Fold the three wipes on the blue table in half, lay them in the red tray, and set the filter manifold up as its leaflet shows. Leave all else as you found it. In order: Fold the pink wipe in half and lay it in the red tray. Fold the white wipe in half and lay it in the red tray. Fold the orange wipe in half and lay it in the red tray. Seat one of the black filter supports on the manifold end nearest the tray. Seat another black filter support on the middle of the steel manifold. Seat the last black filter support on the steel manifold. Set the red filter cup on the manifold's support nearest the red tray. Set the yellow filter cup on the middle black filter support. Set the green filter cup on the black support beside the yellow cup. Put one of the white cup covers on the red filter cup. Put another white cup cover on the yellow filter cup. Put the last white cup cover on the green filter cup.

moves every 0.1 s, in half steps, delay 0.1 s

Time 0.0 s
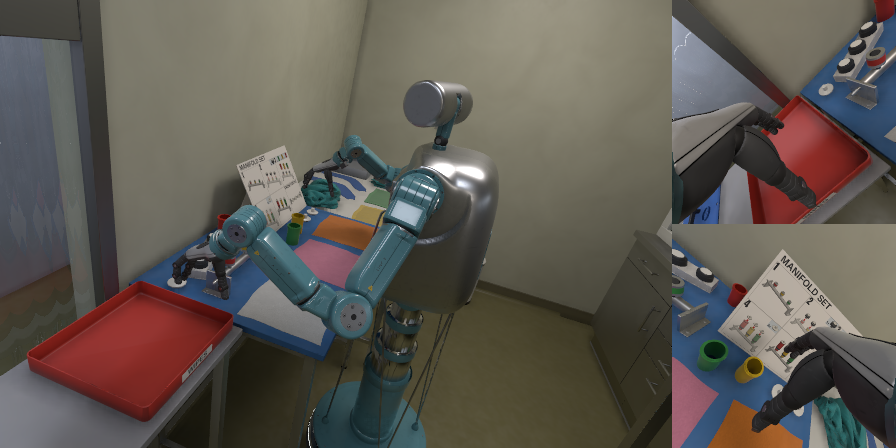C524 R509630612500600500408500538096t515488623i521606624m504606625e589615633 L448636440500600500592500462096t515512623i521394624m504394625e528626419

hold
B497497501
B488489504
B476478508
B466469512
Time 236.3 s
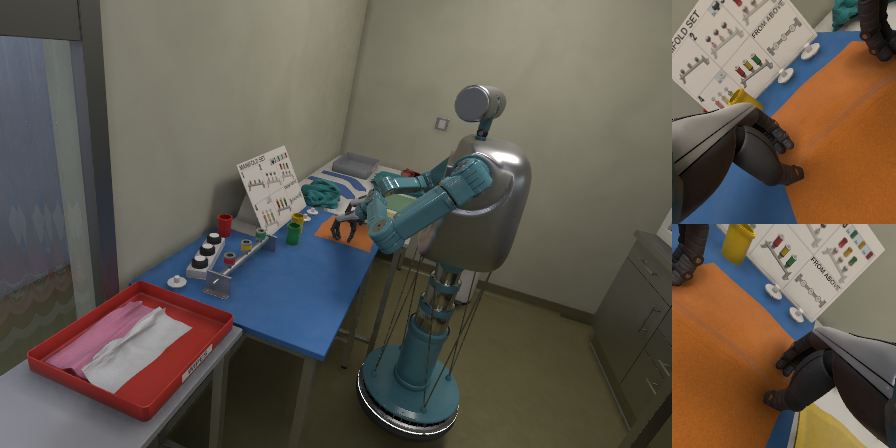C524 R557676656499600500405498532033t515516624i521565625m504563626e641627691 L541676610499600500595501468027t514483625i521443625m504439625e566628527

Ri500495500m500494499 Li500505500m500505500
Ri500496500m500495500 Li500506500m500505500
Ri500494500m500495500 Li500506500m500506500
Rm500495500 Li500506499m500506500
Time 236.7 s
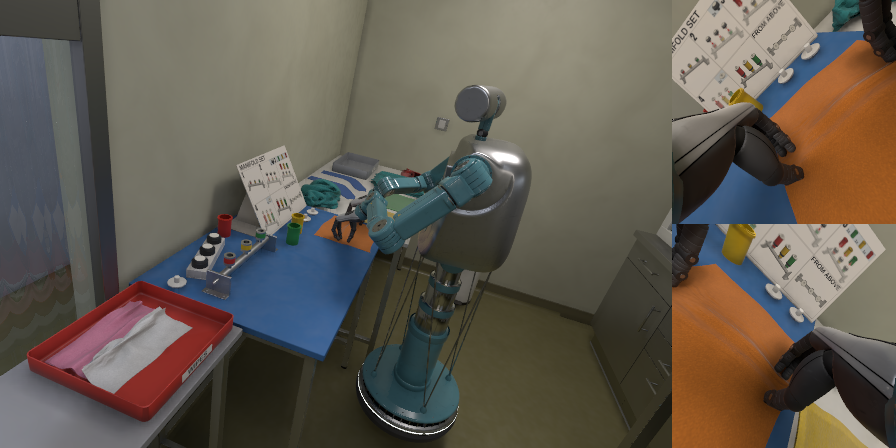C524 R557677656499600500405499532027t515516624i521559625m504557626e641627691 L541676610499600500595501468022t514483625i521449626m504444626e566628527

Ri500495500m500494500 Lm500506499
Ri500493500m500494500 Lt501488498i500505498m501503498
Rm500494500 L504506498t502476495i499512495m501507496
Ri500492498m500494499 Lt503465489i498517491m501509495
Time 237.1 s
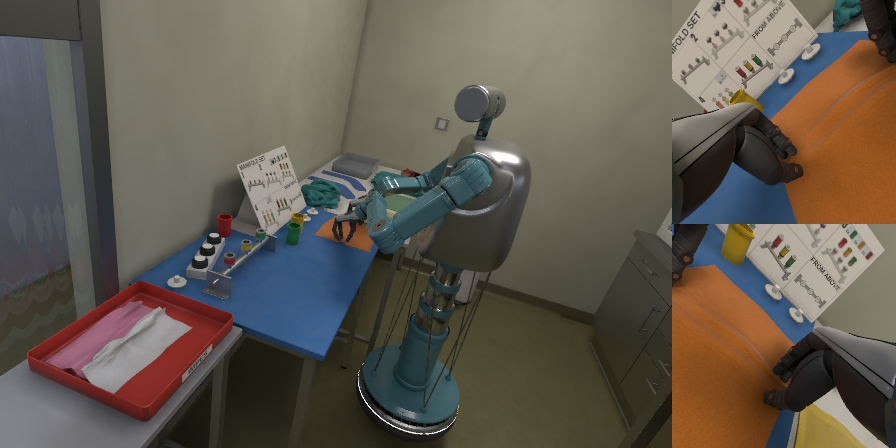C524 R557676656498600500405498532021t515516624i521553626m504551626e641627691 L541676610499600500595501467007t515475624i521457623m504449624e566628527

Rt501510499i500493497m500497498 Lt504467488i497517490m500510495
Rt502523496i499487495m501494497 Li496513492m500509496
Rt503534491i498483492m501492495 Lt505476490i497514492m501509496
Rt503534489i498483491m501491495 Lt505475490m502509497
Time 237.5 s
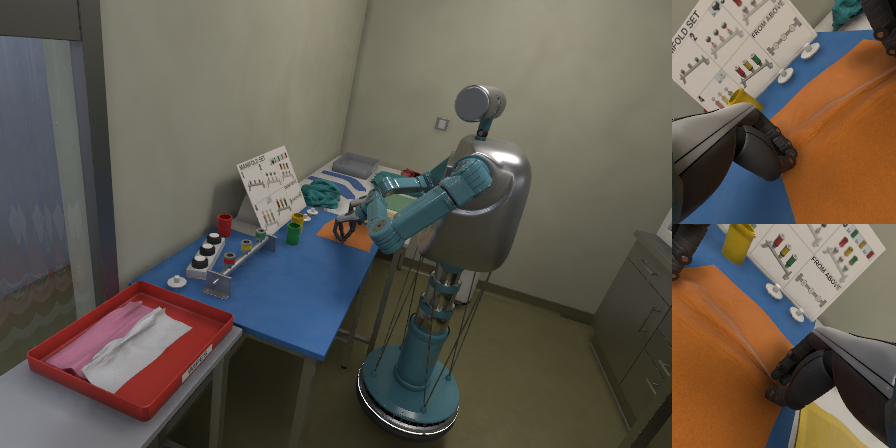C524 R557677656499600500405499532002t515528623i521544623m504545623e641627691 L541677610498600500595502468000t513464622i521458622m503453623e566628527

Rt503529489i497483490m501491496 Lt505475490m502510496
Rt504528489
Lt505475489m502510495
Rt504529489 Lt505474489
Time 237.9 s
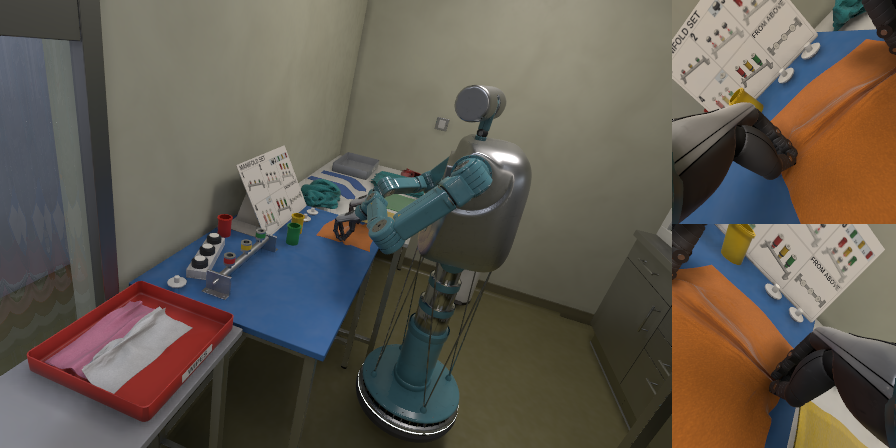C524 R557677656499600500405499532000t515531623i521544623m504544624e641627691 L541677610498600500595502468000t514464622i521458623m506454624e566628527

hold
Rt504529489
Rt504529489
hold
Rt504529488 Lt505474488
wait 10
L500490500
L500478500
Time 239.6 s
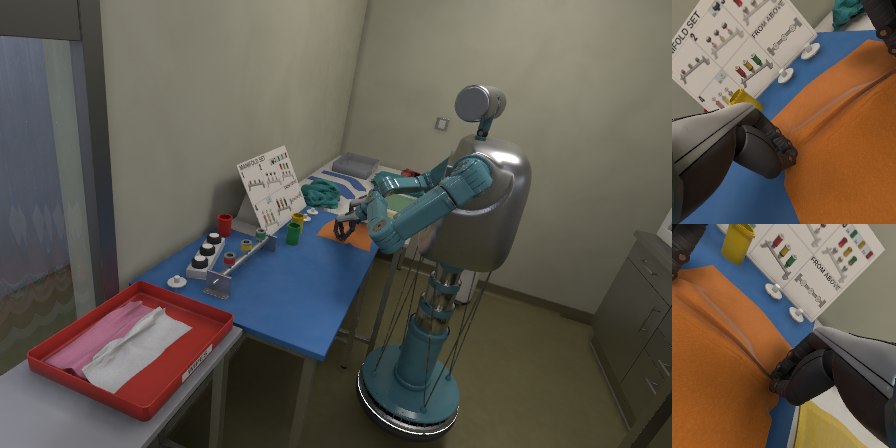C524 R557676656499600500405499532000t515532623i521544624m504545624e641627691 L541676610499600500595501468000t513463622i521458623m504454625e566628527

L497480500
hold
hold
L500500500
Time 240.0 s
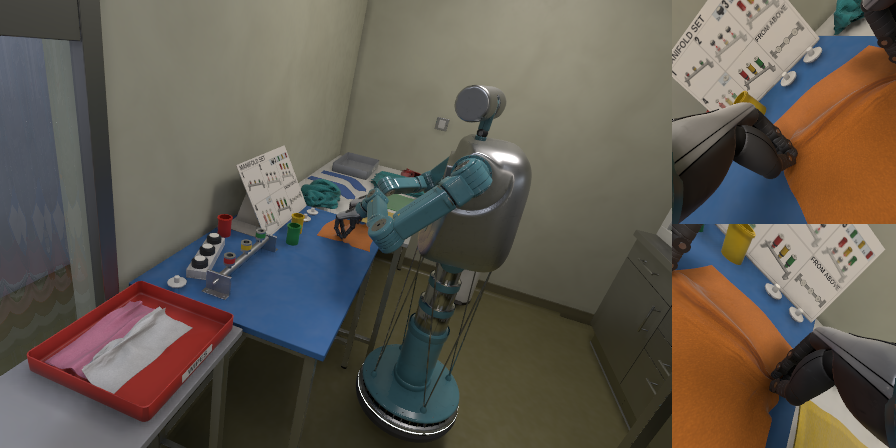C524 R557676656499600500405499532000t515532623i521544624m504545624e641627691 L541673610499600500595501468000t513463622i521458623m504454625e565628527

hold
Lt505478491i498511494m500506496
Lt503496498i500493501m499489500
L500500500t502518502i502468505m500471502
Lt502527502i502465503m500469502
L501498498i500470500m501478500
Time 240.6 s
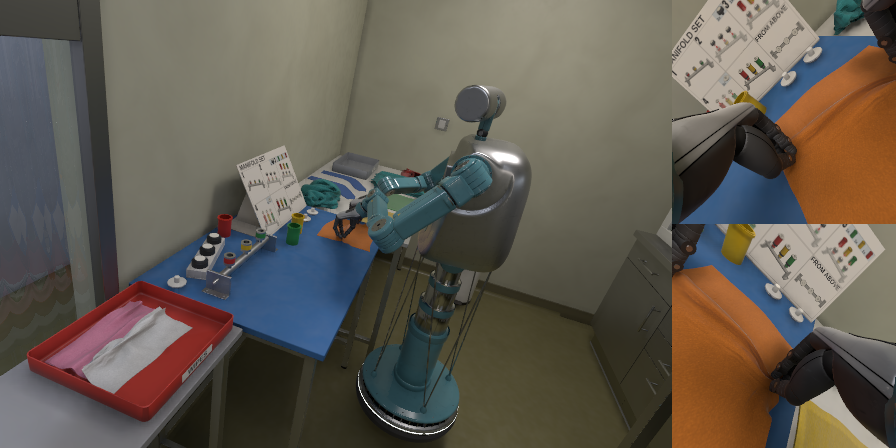C524 R557676656499600500405499532000t515532623i521544624m504545624e641627691 L541673610499600500595501468015t515469623i522441626m503437626e565628527

Li499485498m501487499
L503500500
L502500501
L502498501m500498500
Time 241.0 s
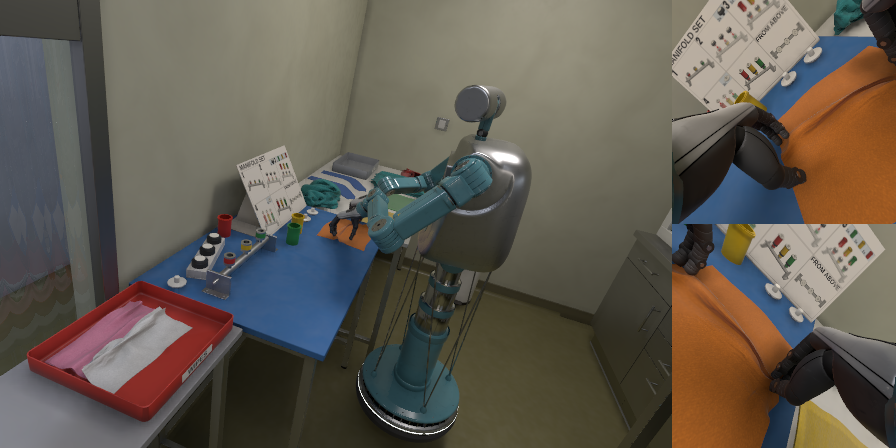C524 R557676656499600500405499532000t515532623i521544624m504545624e641627691 L542673609499600500595501468055t515489624i521419625m504419625e565628527

L502498501i500499500
L503498500502500501500
hold
L501500498
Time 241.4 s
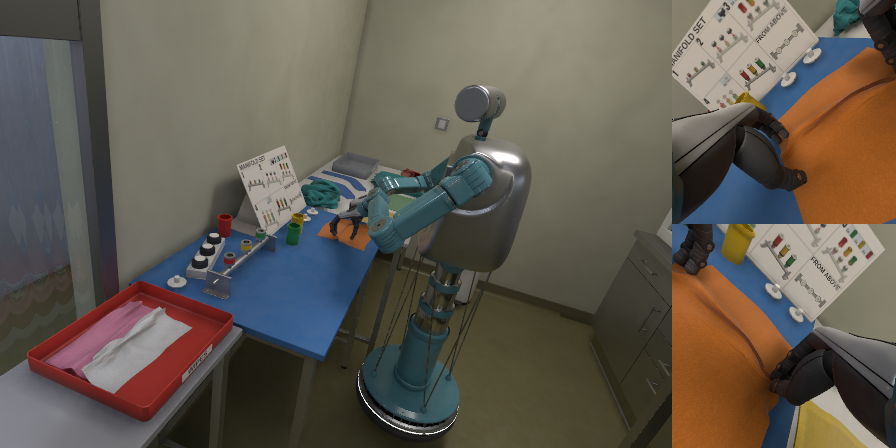C524 R557676656499600500405499532000t515532623i521544624m504545624e641627691 L542672609498600501595502468057t515489624i521418625m504418625e566628527

hold
L501500498499500502500
L503498500
hold
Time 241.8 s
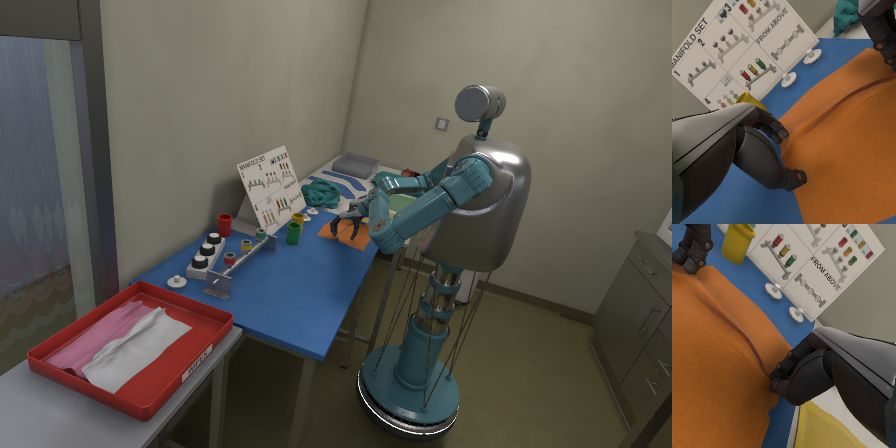C524 R557676656499600500405499532000t515532623i521544624m504545624e641627691 L542672609497600501595503468057t515489624i521418625m504418625e566628527

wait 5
L498500499
hold
hold
hold
L497496500502500504500
L497492500503500507500
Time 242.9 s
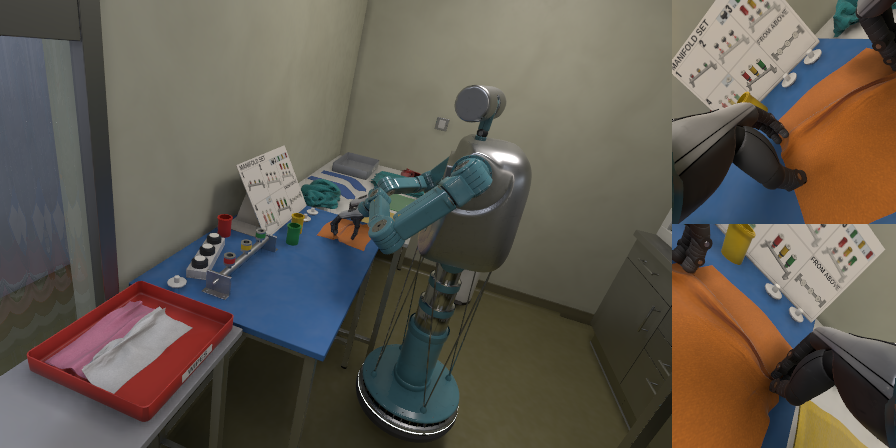C524 R557676656499600500405499532000t515532623i521544624m504545624e641627691 L542672609496600501595504468057t515489624i521418625m504418625e566628527

L494492501503500510500
L492492501503500512500
L488496503505500513500
L484500506505500513500
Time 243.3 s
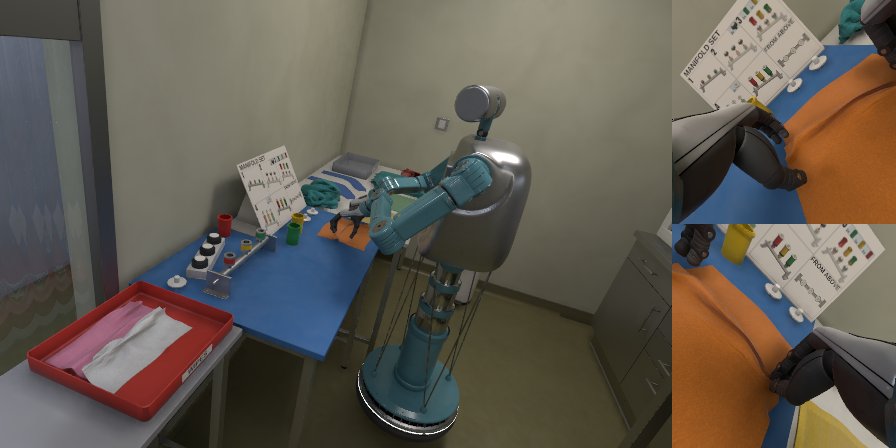C524 R557676656499600500405499532000t515532623i521544624m504545624e641627691 L540670610487599504594514468057t515489624i521418625m504418625e566628526

L477512508505500513500
L474520509505500511500e498500503
L481526506503500507500
L490524503
